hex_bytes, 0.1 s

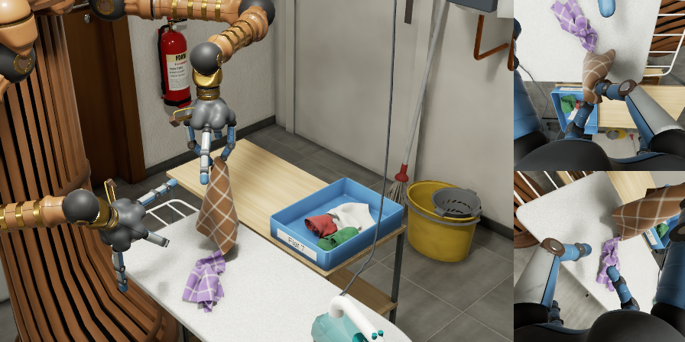R -292 1089 1488, 43 71 56, 80 0 -60, 45, tips 0 -32 178, 146 0 157, 0 32 179, -146 0 157. L -138 952 1634, 0 100 -9, -100 1 7, 0, tips 0 5 176, 139 0 161, 0 -12 178, -140 0 160. Base. Camera 2124, -1 52 86, 100 2 0

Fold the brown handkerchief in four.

800800800800800800C56800800800800800800800800800800800800800800800800800800FFF800800800800800800800800800800800800800800800
